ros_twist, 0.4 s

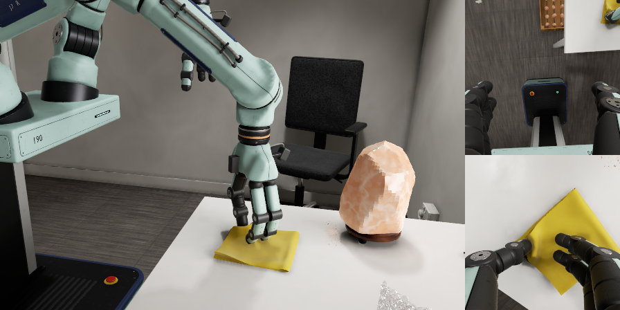R 724 -278 756, -1 1 -100, 65 -76 -1, 36, tips 0 -29 177, 15 29 178, -15 29 178. L 532 1 1008, 0 0 -100, 0 -100 0, 152, tips 0 92 177, 15 -91 178, -15 -91 178. Camera 836 -1018 1138, -19 93 -30, 98 21 2

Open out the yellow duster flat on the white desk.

right_twist: {linear: {x: 0.011, y: -0.011, z: 0.000}, angular: {x: 0.00, y: 0.02, z: 0.00}}
right_gripper: {position: 0.020}
right_thumb: {thumb_x: 0.000, thumb_y: 0.017, thumb_z: 0.000}
right_index: {index_x: 0.000, index_y: -0.014, index_z: 0.000}
right_middle: {middle_x: 0.000, middle_y: -0.013, middle_z: 0.000}
left_twist: {linear: {x: 0.000, y: 0.000, z: 0.000}, angular: {x: 0.00, y: 0.00, z: 0.00}}
left_gripper: {position: 0.152}
left_thumb: {thumb_x: 0.000, thumb_y: 0.000, thumb_z: 0.000}
left_index: {index_x: 0.000, index_y: 0.000, index_z: 0.000}
left_middle: {middle_x: 0.000, middle_y: 0.000, middle_z: 0.000}
